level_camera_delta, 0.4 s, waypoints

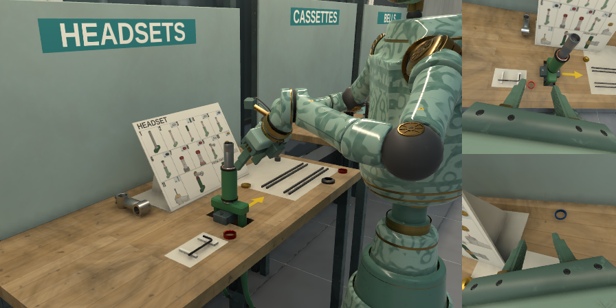R 52 460 1575, -69 71 16, 24 2 97, 52. L 37 325 954, -46 76 46, 72 1 69, 52. Base. Camera 1349, 0 30 95, 100 1 0

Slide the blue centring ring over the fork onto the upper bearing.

R423537595501523502500 L500500500 B500500500
